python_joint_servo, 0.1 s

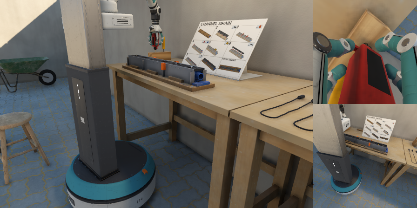R joints -20 47 87 1 46 -42, 625 208 993, -1 1 -100, 49 87 0, 57, tips 0 -36 146, 35 -12 146, 22 30 147, -21 30 147, -35 -12 146. Torso joints 823. Base. Camera -600 -1103 1100, 64 69 -34, 73 -69 -1
arm.servo_j([-0.347, 0.823, 1.524, 0.017, 0.798, -0.729])
arm.gripper.move(0.057)
arm.move_thumb(0.000, -0.036, 0.146)
arm.move_index(0.035, -0.012, 0.146)
arm.move_middle(0.022, 0.030, 0.147)
arm.move_ring(-0.021, 0.030, 0.147)
arm.move_little(-0.035, -0.012, 0.146)
torso.move(0.823)
base.move(0.000, 0.000, 0.000)

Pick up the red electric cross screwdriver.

arm.gripper.move(0.049)
arm.move_thumb(0.000, -0.031, 0.146)
arm.move_index(0.031, -0.011, 0.146)
arm.move_middle(0.019, 0.026, 0.147)
arm.move_ring(-0.018, 0.026, 0.147)
arm.move_little(-0.031, -0.011, 0.146)
